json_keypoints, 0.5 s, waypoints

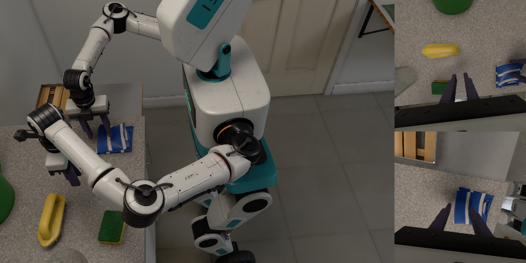R 456 -82 38, -5 1 -100, -99 10 5, 57. L 510 155 141, 0 0 -100, -10 -99 0, 23. Base. Camera 267 755 1021, -12 -61 -78, -98 20 -1
{"right": {"points": [461.8, -83.0, 157.9, 493.6, -85.8, 36.1, 417.6, -78.1, 40.1]}, "left": {"points": [509.6, 155.5, 261.4, 507.8, 134.0, 141.5, 512.1, 176.3, 141.3]}, "base": [0.0, 0.0, 0.000]}

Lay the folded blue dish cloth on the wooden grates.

{"right": {"points": [462.7, -79.6, 133.9, 494.6, -82.7, 12.1, 418.6, -74.4, 16.0]}, "left": {"points": [510.0, 155.6, 261.1, 508.2, 134.1, 141.2, 512.5, 176.3, 141.1]}, "base": [-0.1, 0.0, 0.000]}
